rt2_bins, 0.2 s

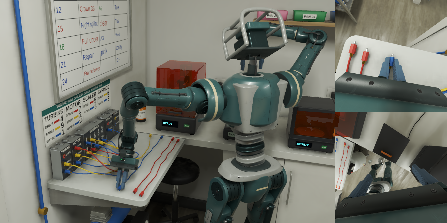R 334 -250 427, 0 0 -100, 0 -100 0, 110. L 119 567 16, -38 34 -86, 67 74 0, 12. Base. Camera -1064 913 773, 85 -41 -33, -42 -91 2

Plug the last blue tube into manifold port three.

0 128 128 128 128 128 128 0 131 127 151 128 128 119 255 128 128 128
